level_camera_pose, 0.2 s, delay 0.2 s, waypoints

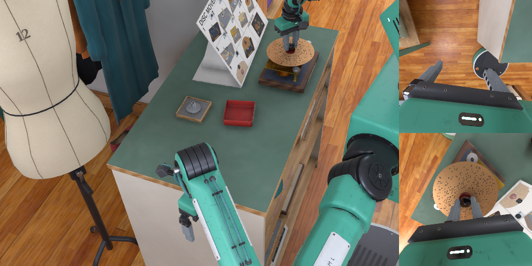R 232 1090 1405, 1 100 0, -90 1 -43, 25. L -73 986 633, 0 100 0, 57 0 82, 110. Base. Camera 1209, -6 73 68, 100 9 0
R558772601501600500410501457025 L482746408500600500557500582110 B500500500

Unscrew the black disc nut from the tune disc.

R558772601501600500477500403000
